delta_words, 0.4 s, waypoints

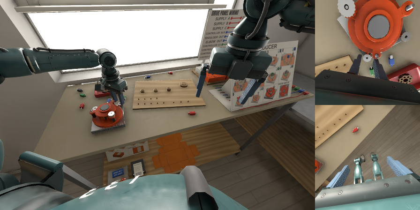R 181 206 260, 0 100 0, 97 0 -26, 110. L -193 373 430, 0 100 0, -88 0 47, 34. Base. Camera 425, 0 68 73, 100 0 0

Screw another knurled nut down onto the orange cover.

R right 0 L right 1 down 17 near 1 B500500500
